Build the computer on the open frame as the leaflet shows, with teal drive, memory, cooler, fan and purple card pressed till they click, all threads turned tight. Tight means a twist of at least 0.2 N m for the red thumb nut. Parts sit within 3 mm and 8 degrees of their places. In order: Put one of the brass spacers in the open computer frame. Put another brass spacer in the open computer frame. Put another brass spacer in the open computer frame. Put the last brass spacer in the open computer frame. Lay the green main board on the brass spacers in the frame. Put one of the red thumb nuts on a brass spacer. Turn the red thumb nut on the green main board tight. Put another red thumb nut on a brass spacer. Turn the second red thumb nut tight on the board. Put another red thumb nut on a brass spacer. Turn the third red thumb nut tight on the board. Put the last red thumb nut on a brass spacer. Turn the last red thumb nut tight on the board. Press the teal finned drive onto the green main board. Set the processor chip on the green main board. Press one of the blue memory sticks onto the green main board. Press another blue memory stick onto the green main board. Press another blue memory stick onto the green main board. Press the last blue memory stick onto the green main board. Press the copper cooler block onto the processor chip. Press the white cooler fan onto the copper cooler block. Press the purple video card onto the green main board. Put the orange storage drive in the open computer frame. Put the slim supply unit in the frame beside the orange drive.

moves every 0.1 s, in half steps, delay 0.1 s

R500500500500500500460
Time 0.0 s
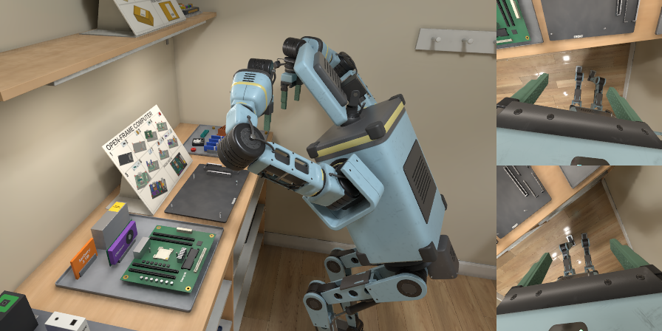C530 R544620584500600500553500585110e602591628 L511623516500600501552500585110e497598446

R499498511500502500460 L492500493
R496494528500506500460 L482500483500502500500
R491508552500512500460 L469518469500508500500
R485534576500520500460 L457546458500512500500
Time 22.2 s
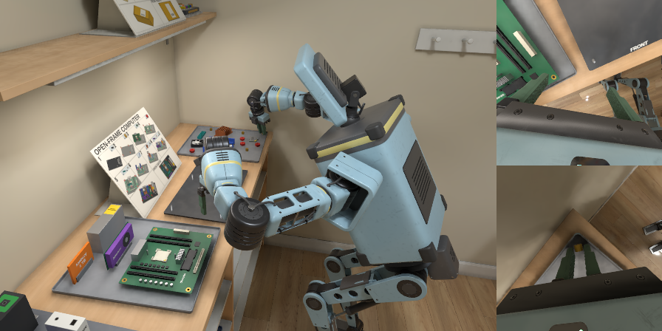C530 R523696678522595520567500426019e579635631 L479673485500600500578500563110e501632412

hold
hold
R500500500500500500481
hold
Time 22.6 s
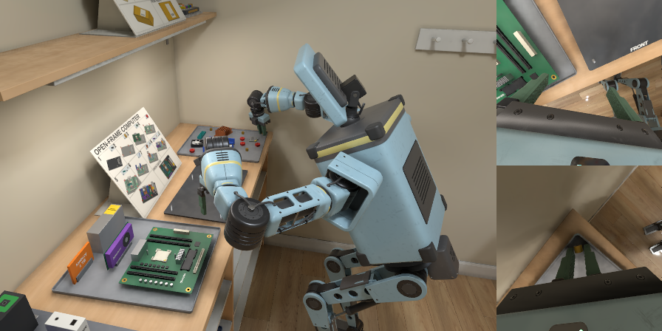C530 R523696678522595520567500426014e579635631 L479673485500600500578500563110e501632412

hold
hold
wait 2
R499476497499502502500
R498452487498504503500
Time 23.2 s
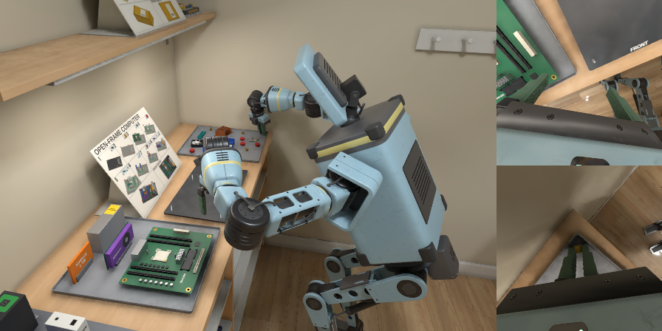C530 R523695678522596520567500426013e579634632 L479673485500600500578500563110e501632412

R487446449490516513500
R478454409483530522500
R470466382478542531500
R465478367476550539500
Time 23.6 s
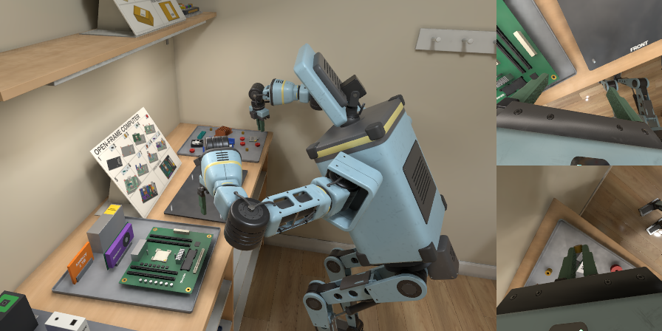C530 R519685665512599510555502416013e585628635 L479673485500600500578500563110e501632412

R461484365478556547500
R462484368481556549500e565482532
R462486368485552547500
R463492374491546541500
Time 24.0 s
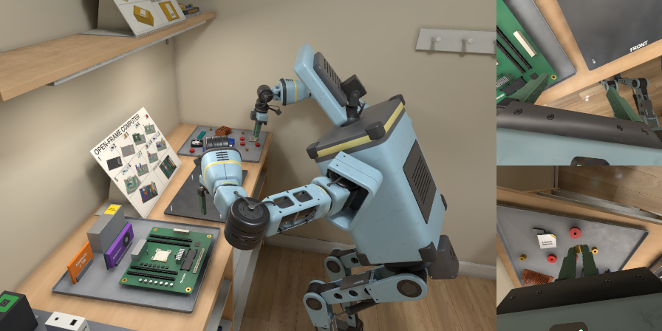C530 R510681634475597499513502401013e601622643 L479673485500600500578500563110e501632412

R471514396495532529500
R480530426497518521500
R486534464499508527500
R488524489500502537500
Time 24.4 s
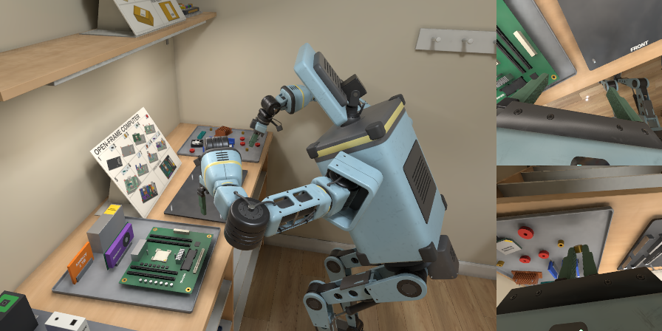C530 R505685617459591502497500400013e600622643 L479673485500600500578500563110e501632412

R490516501500500544500
R492512502501500547500
R493514501499500546500
R493512501500500541500
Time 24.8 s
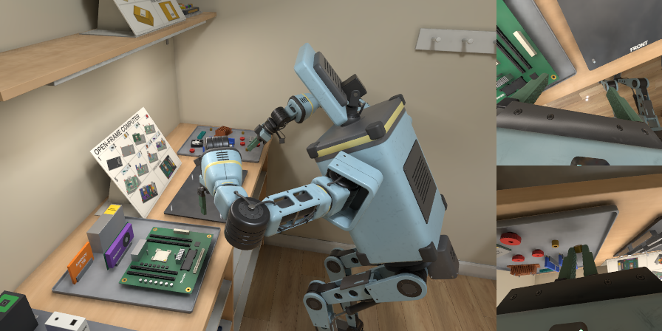C530 R503689617432574503496500400013e608629647 L479673485500600500578500563110e501632412

R496508500501500526500
R497502501
Re500494500
hold
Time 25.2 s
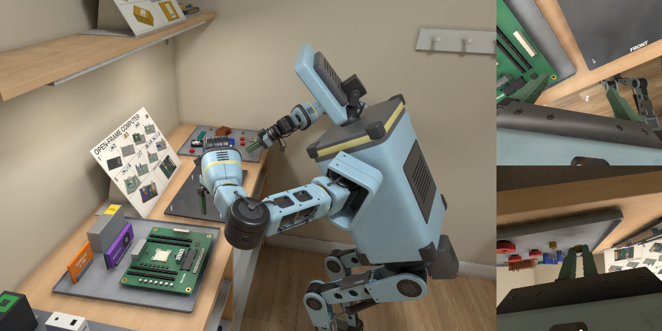C530 R502690617422562502496499400013e613637650 L479673485500600500578500563110e501632412

hold
R500508500500498500500
R501514498
R501518498
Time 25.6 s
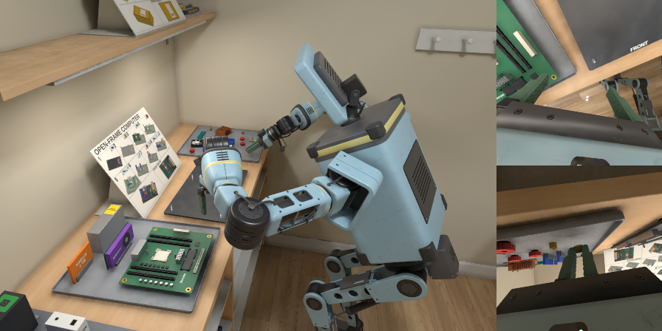C530 R503692617422562502497500400013e613637650 L479673485500600500578500563110e501632412

R500514500
R500512500
R500508500
R500504500
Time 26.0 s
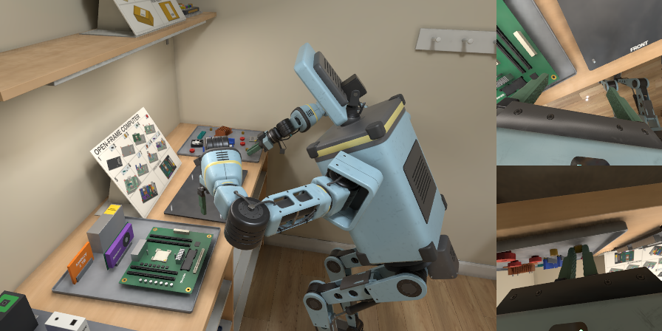C530 R503694617422562502497499400013e613639649 L479673485500600500578500563110e501632412

R500500500501500498514
R500500500
R500500500500500500500
hold
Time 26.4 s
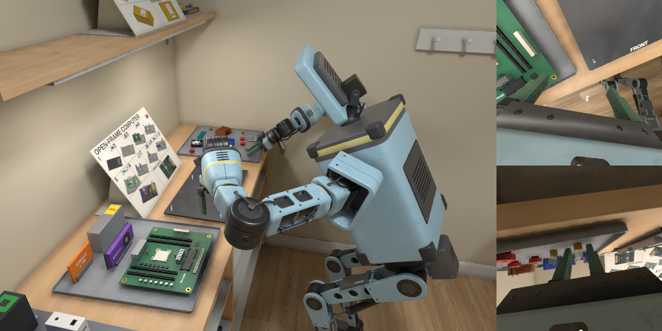C530 R502694617422563502497500400027e612639649 L479673485500600500578500563110e501632412

R500498500
R500492500
R500484500
R500476500
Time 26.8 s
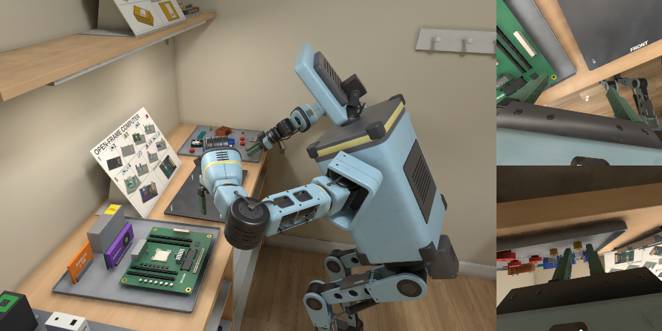C530 R503693617422562502497500400027e613639649 L479673485500600500578500563110e501632412

R500474500500500496508
R498486499498500478500
R498502499499500458500
R500508500498500446500e440458476
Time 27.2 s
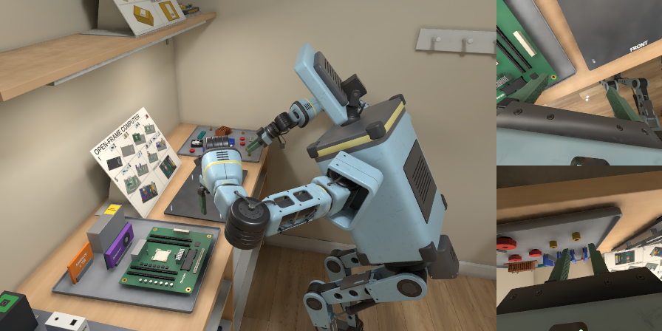C530 R502690617432574502497500400035e608630648 L479673485500600500578500563110e501632412

R504510500498500442500
R508510498498500439500
R506506497498500439500
R506504497498500439500
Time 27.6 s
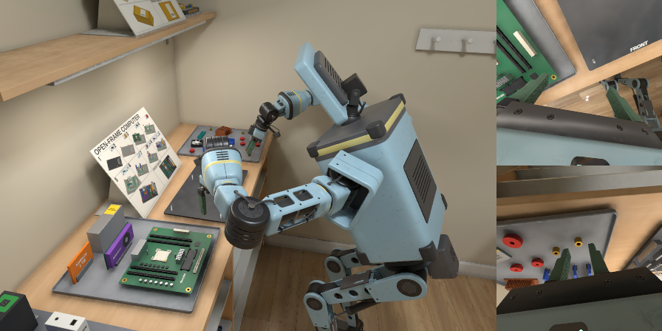C530 R503692617465594501497500400035e597626642 L479673485500600500578500563110e501631412

R506504497499500440500
R504500497499500458500
R501498498499500481500
hold
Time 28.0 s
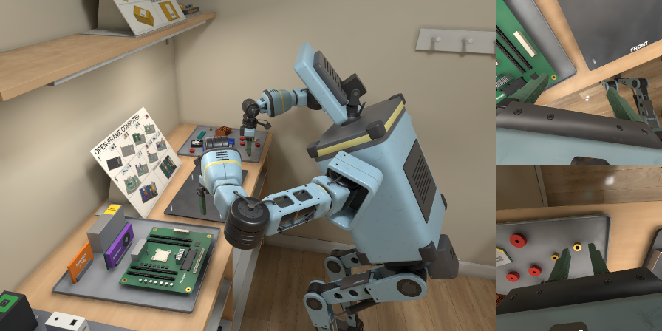C530 R504692616501600499497499400035e580626631 L478673485500600500578500563110e501631412

hold
R501506503501486503500
R502512505503474504500
R503518504502476501500
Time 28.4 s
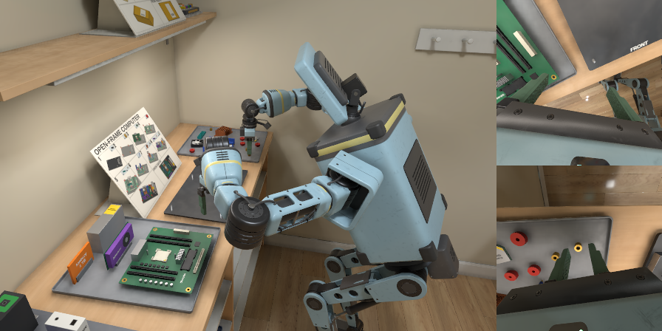C530 R504693617500600499504499400035e580626631 L479673485500600500578500563110e501631412

R501522503502484501500
R499518502502492501500
R500510500
R500504500
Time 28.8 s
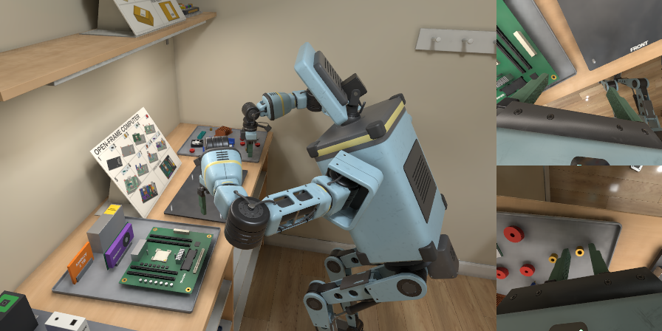C530 R504696617499600501514501401035e580628631 L479673485500600500578500563110e501631412

R500502500
R500500500500500500465
hold
hold
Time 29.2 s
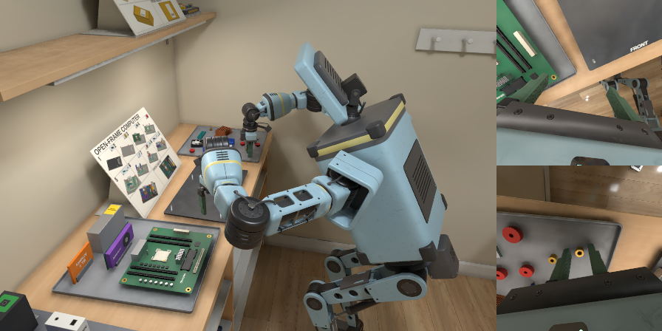C530 R504697617499600501514501401025e580628631 L479673485500600500578500563110e501631412

hold
hold
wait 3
R498478495500494500500
R496456482500486500500
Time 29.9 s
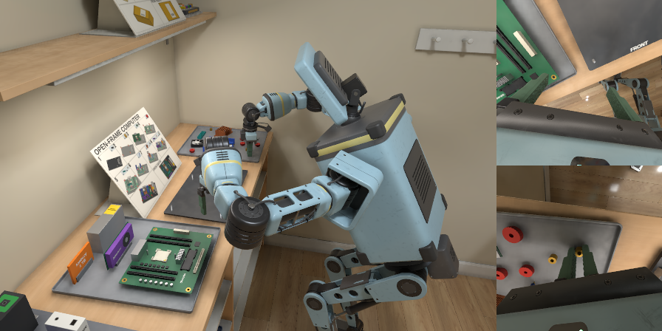C530 R504697617499600501514501401013e580628631 L479673485500600500578500563110e501631412

R489450443500466500500
R482460405501444498500e469474462
R477472382501424498500
R477482374501410498500
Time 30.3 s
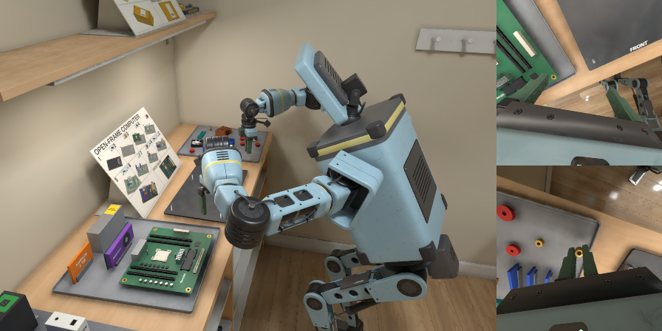C530 R502688606499600501538501407013e577623627 L479673485500600500578500563110e501632412

R475486373500402500500
R474488371500400500500
R474488371500402500500
R475488373500410500500
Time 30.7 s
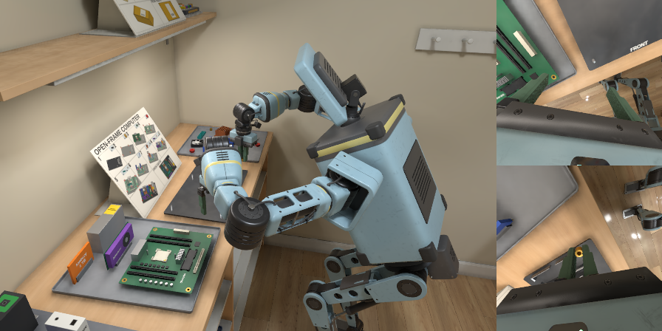C530 R497684578500600501589501454013e566623614 L479673485500600500578500563110e501632412

R477496382500426500500
R481508395500444500500
R486520430500468500500
R493528464
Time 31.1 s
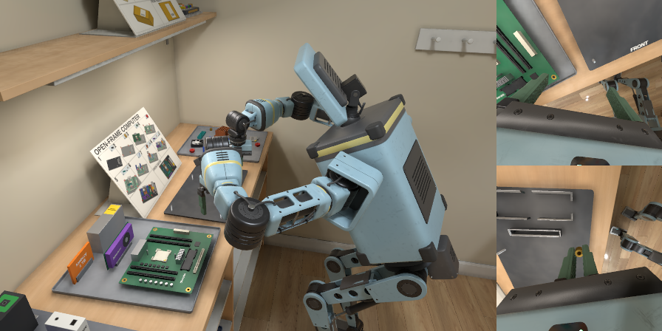C530 R492683553500600501600500509013e556625596 L479673485500600500578500563110e501632412

R497520489e496504491
hold
hold
hold
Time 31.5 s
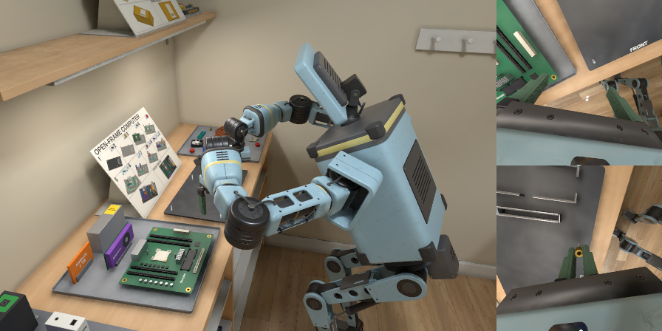C530 R491687548500600501599500514013e555627592 L479673485500600500578500563110e501632412

R500504500498498499500
R500510500
R500512500
R500512500
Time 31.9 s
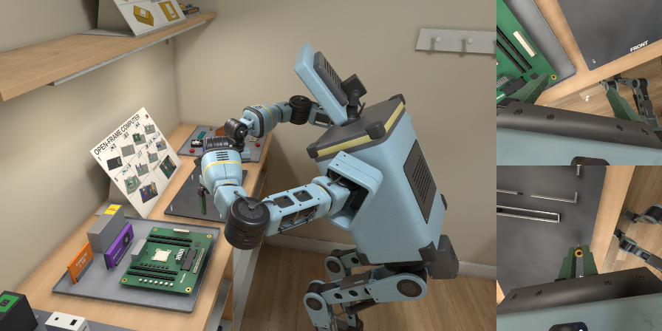C530 R491688548500600500599500515013e555628592 L479673485500600500578500563110e501632412

R500516500
R500520500
R500522500
R500520500
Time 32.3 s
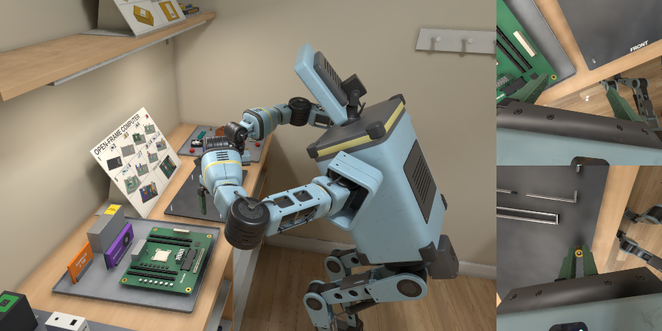C530 R491692548500600500599500515013e555629592 L479673485500600500578500563110e501632412

R500514500
R500510500
hold
hold
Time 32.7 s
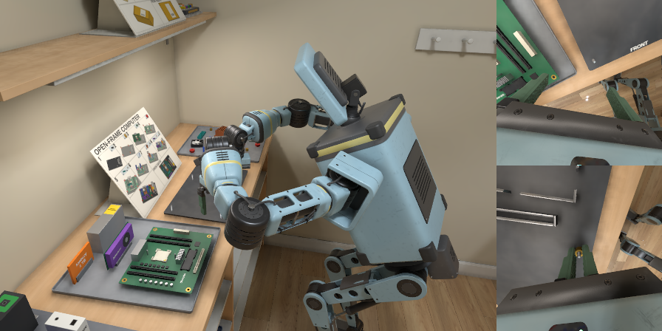C530 R491695548500600500599500515013e554631592 L479673485500600500578500563110e501632412

R500502500500500500511
hold
hold
hold
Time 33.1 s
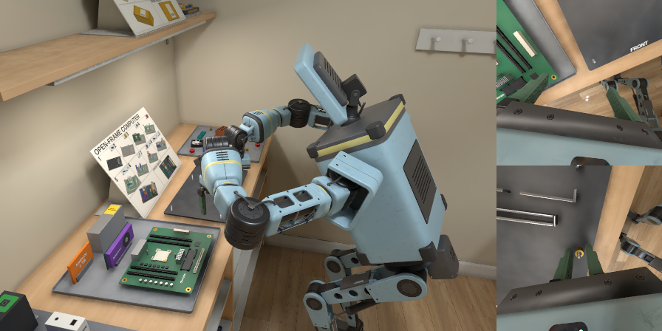C530 R491695548500600500599500515024e554631592 L479673485500600500578500563110e501632412

R500496500
R500476500
R504454505
R526440524
R550438546
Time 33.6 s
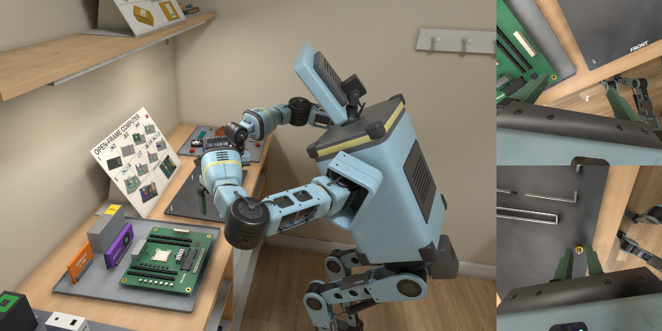C530 R491690548500600500599500515024e555629593 L479673485500600500578500563110e501632412

R570448567
R584462579
R590472585e569468601
R591474586
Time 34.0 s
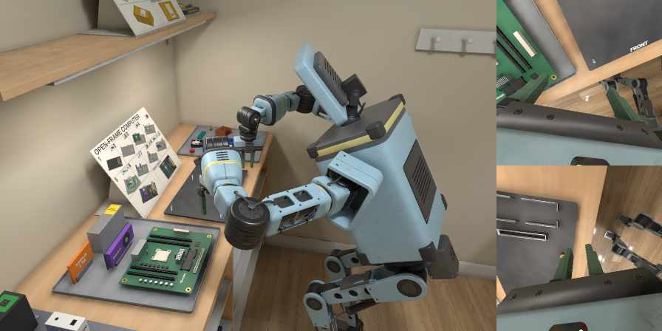C530 R507678564499600500599501515024e569619617 L479673485500600500578500563110e501632412

R592476584
R591476583
R590476585
R590476585
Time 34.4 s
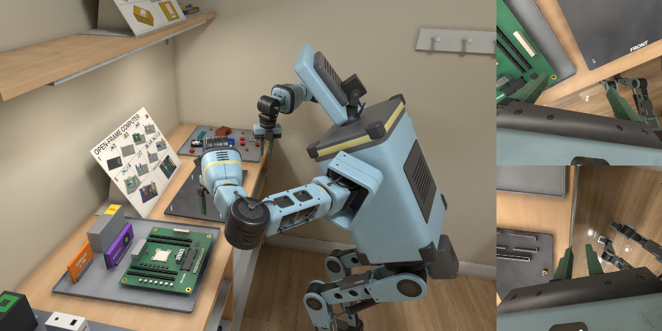C530 R526673581499600500599501514024e588616635 L479673485500600500578500563110e501632412

R589484582e604500561
R580494575501502498500e597502548
R557512553
R532524532
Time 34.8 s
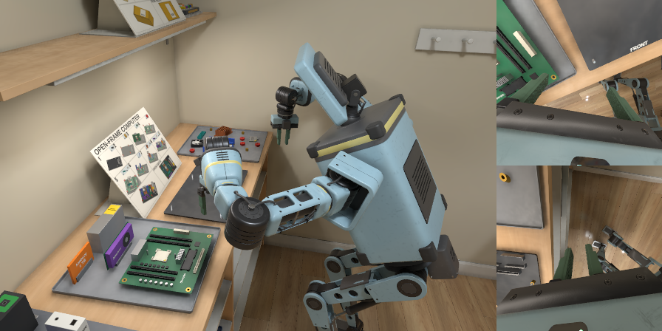C530 R544670598499600500599501513024e608618645 L479673485500600500578500563110e501632412

R514520515
hold
hold
hold
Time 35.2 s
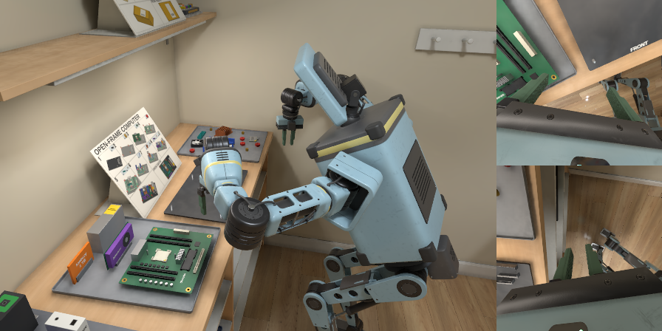C530 R547673601500600500599500514024e610619646 L479673485500600500578500563110e501632412

B500500502
B502498509
B504496519
B506494530
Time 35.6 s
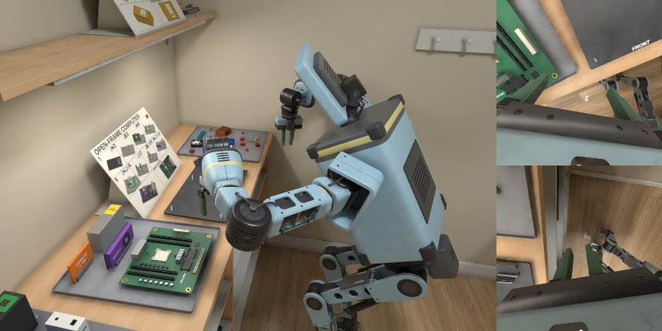C530 R545673600500600500599500515024e609619646 L479673483500600500577500564110e502632411

B508493539
B511492548
B512490556
B514488563
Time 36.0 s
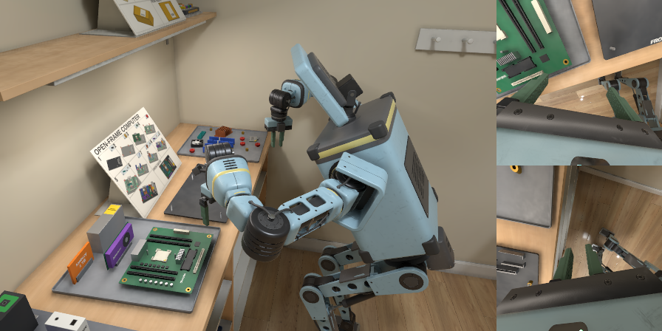C530 R530673594500600500595500530024e585619649 L482673468500600500566500575110e516632400

B515487569
B516487574
B517487578
B517487581
